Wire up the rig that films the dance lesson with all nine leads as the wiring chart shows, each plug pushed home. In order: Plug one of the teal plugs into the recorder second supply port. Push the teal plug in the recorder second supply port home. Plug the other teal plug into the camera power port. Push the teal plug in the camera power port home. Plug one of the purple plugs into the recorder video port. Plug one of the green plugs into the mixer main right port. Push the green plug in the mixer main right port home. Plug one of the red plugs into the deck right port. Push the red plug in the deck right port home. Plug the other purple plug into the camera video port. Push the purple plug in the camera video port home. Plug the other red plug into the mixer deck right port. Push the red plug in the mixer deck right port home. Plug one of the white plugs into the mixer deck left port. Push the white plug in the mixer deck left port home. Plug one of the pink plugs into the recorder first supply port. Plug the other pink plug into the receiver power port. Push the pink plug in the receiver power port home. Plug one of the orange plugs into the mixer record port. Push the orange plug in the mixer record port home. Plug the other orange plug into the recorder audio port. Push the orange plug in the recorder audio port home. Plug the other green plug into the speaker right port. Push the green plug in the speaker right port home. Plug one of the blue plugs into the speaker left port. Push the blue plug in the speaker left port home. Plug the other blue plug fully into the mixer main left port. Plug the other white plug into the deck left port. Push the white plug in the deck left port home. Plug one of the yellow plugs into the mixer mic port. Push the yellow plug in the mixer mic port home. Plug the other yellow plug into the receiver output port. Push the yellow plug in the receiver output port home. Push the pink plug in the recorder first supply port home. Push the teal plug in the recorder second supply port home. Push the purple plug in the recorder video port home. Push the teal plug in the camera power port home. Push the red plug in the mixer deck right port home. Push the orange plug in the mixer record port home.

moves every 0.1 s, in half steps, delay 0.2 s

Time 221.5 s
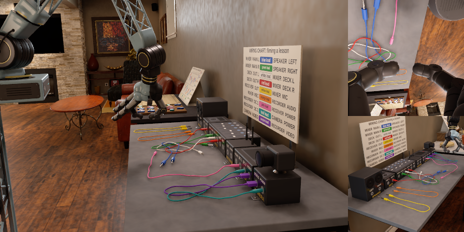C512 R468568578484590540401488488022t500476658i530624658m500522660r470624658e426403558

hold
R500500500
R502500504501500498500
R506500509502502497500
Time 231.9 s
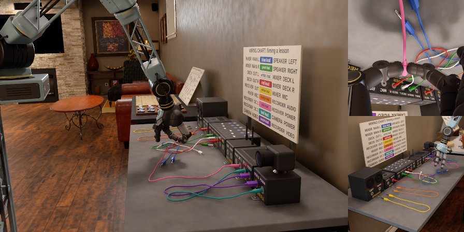C512 R505595580525590535433490574004t500484658i530600674m500511661r470601674e440434519

R564502462494546498500
R563510459496544499500t500515490m500477484
R565520456497542498500
R560536459497532498500t500516489i500499501m500476483r500499501
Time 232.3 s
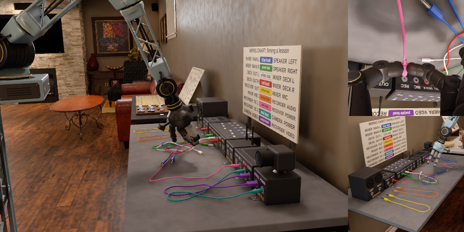C512 R519595571536590523462492592004t500484658i530602673m500511661r470602672e444431533

R552546468496522499500
R538546473496514499500t500517489i500497501m500474482r500497501
R529536479497508498500
R518522488498504499500t500518488i500497501m500473481r500497501
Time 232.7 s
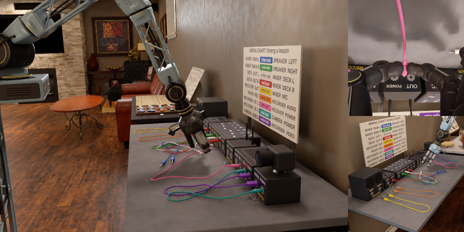C512 R531603563540591513482494598004t500484658i530602673m500511661r470602673e451439540

Rt500517488i500498501m500474481r500498501
Rt500515490i500496502m500477485r500496502
Rt500511492i500493503m500482489r500493503
Rt500510493i500506497m500485491r500506497
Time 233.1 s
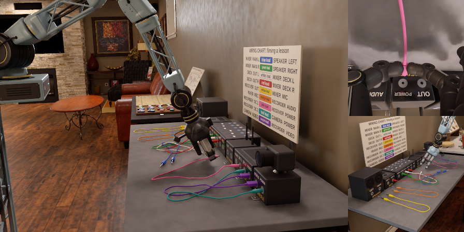C512 R534607560541591512485494599003t500484658i530598674m500511661r470598674e452442541

Ri500518490r500517490
Ri500518490
Rt500510494i500517489r500517489
Ri500515488r500513491
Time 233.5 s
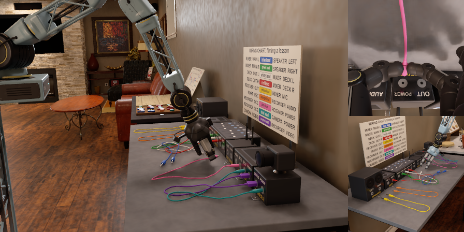C512 R534607561541591511485495599004t500484658i530606670m500511661r470605670e452442541

Ri500513490r500510493
Ri500509493r500508494
Rr500506495
hold
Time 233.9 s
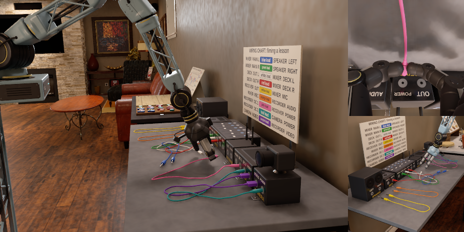C512 R534607561541591511484495599004t500484658i530624657m500511661r470621660e452442541

hold
R523500502498498510500
R549500503496494519500e516524526
R557498506496492519500e519530528
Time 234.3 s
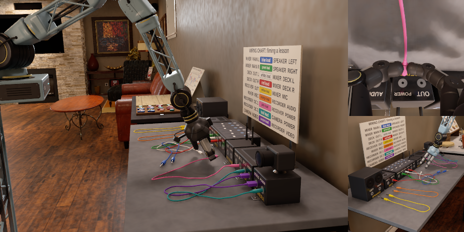C512 R534607561540591511484495599004t500484658i530625657m500511661r470626656e453443542

R548500504497494515500
R535496503
R524500504
R517500504500500500500
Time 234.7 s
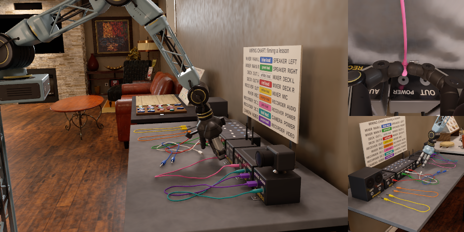C512 R545607562528595511480495598004t500484658i530625657m500511661r470626656e456449547

R517498504
R514498505
R511500505
R507498505
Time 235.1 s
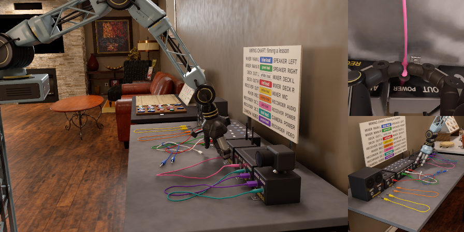C512 R548607562527596511480495598004t500484658i530625657m500511661r470626656e457450547

R505494503
hold
R503498502
hold
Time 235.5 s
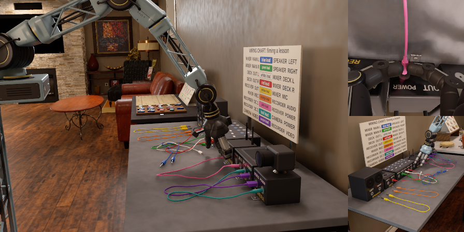C512 R548607562528596511480495598004t500484658i530625657m500511661r470626656e457450547

R503500502
hold
hold
R503498502
R503496502
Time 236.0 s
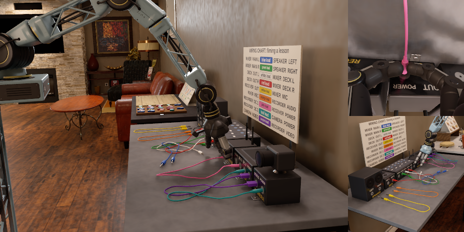C512 R548607562528595511480495598004t500484658i530625657m500511661r470626656e457450547

R506496502
R508496503
hold
R508498503
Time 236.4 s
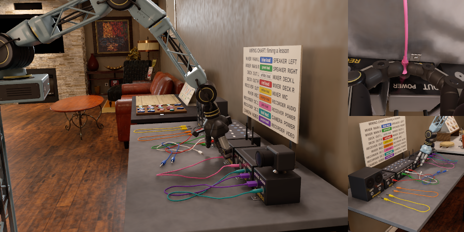C512 R549606562528596511480495598004t500484658i530625657m500511661r470626656e457450547

R508498503i500502498
Rr500501499
R506498502500502500500
hold
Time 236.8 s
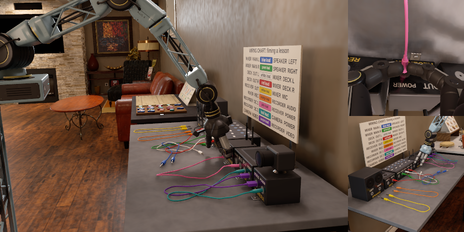C512 R549606562528596511479495598004t500484658i530625657m500511661r470626655e457451547

Rt500508496m500488494r500500501
R503498502t500503499i500501500m500496498
Rt500499500m500501500
R500498503r500502498
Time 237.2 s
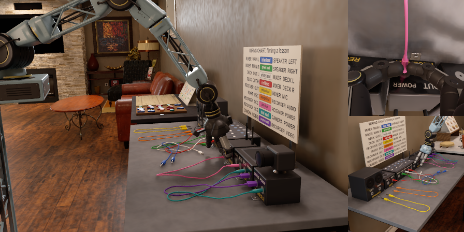C512 R549606562527596511479495598004t500484659i530625657m500511662r470626655e457450547

Rt500498500r500501499
Rt500498500i500499501m500502500
Rt500496500m500504500
R493500500502502497500t500494500i500500501m500508500
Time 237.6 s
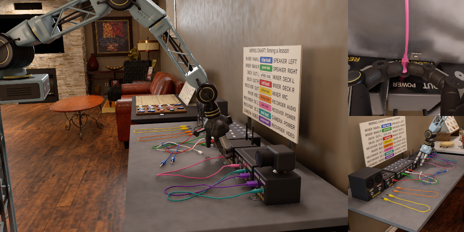C512 R549606562528596511480495598006t500482659i530625656m500512661r470626656e457450547

R484502499503502495500t500496499m500506499
R478502497505502493500t500499499r500499501
R479502495505502493500
R481506496506500492500t500501500
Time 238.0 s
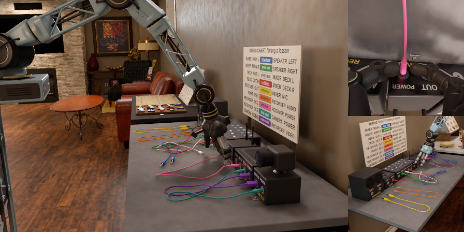C512 R546606562531594512480494598017t500478658i530624657m500518661r470626656e456449544

R484510499506500492500
R488516499507500490500
R493518500507500490500
R497512498505500493500
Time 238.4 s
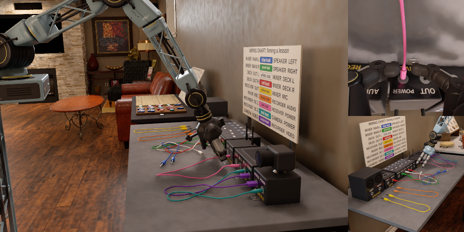C512 R543608562536592516480491598016t500479658i530624658m500519660r470625657e455449537

R498504499502500497500
hold
hold
Rt500502500m500498500
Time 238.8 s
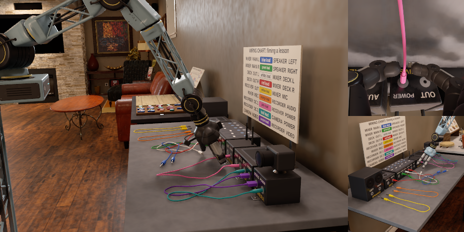C512 R543610562539590518480490597016t500479658i530624658m500519660r470625657e454451533

R497500500t500505500m500494500
hold
Rt500504500m500494500
Rt500504500m500494500
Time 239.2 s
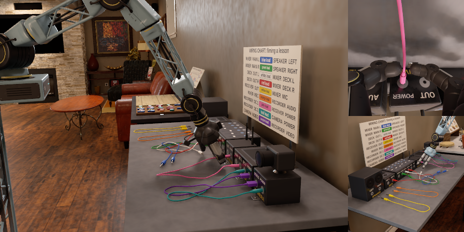C512 R543610562539590518480490597009t500482658i530624658m500514661r470625657e454451533

Rt500504500m500494500
Rt500504500m500494500
R503500500t500504499m500494499
R507500500t500505499m500494499
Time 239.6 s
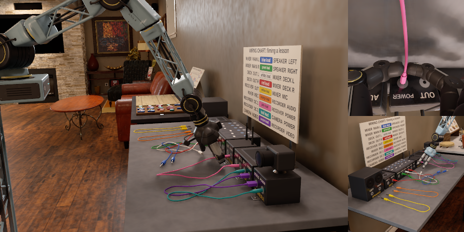C512 R543610562539590518480490597001t500485659i530624658m500509661r470625657e454451533

R513498502t500504497m500492495r500499501
R518498503t500512493i500497502m500481488r500496504
R520498502t500518488i500493506m500472479r500492507
R522498503t500519487i500491508m500470477r500491508
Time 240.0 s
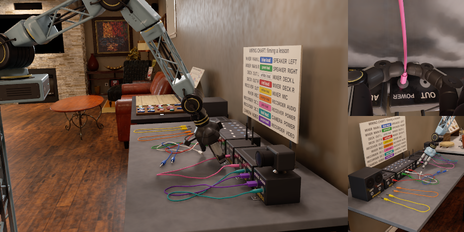C512 R544610562539590518480490597000t500486658i530623659m500508660r470624658e455451533

R527498504t500517489i500493506m500471479r500492507
Rt500516491i500494505m500473481r500491507
R518498503i500495504r500493505
R518494503
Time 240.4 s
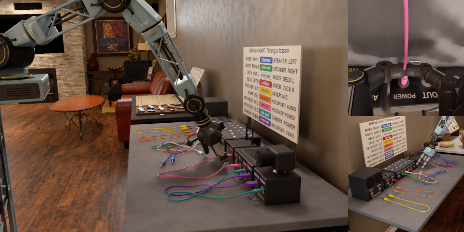C512 R545610562539590518480490597000t500490654i530613667m500506657r470614666e455453533

R518490503i500497502r500497502
Rr500498502
R518494503r500497502
Rr500499501
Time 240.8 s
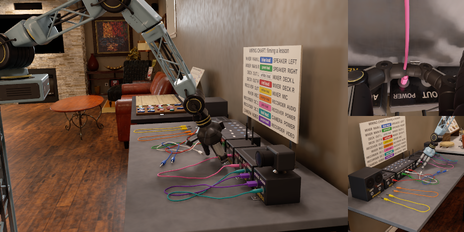C512 R545610562540590518480490597000t500490654i530606671m500506657r470609670e455452533

hold
hold
R510494502t500512494i500505497m500477485r500503498
R503494502t500502498m500491494r500507495
